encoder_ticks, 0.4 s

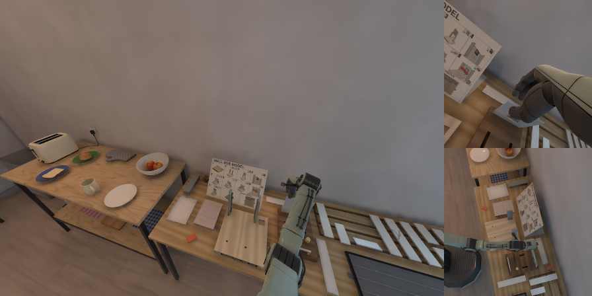R joints 4 40 72 11 -74 -17, 823 4 252, 4 1 -100, 97 23 5, 27, tips 20 32 149, 31 77 150, 8 79 150, -14 48 79. Torso joints 757. Base. Head 31 33. Camera 107 46 957, 72 43 -55, 51 -86 0
2096,2500,2871,2178,1206,1859,27,20,32,149,31,77,150,8,79,150,-14,48,79,757,0,0,2048,2400,2425

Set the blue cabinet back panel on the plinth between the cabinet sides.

2154,2560,2710,2223,1304,1781,22,19,34,149,31,78,150,8,78,150,-14,48,80,757,0,0,2048,2400,2426
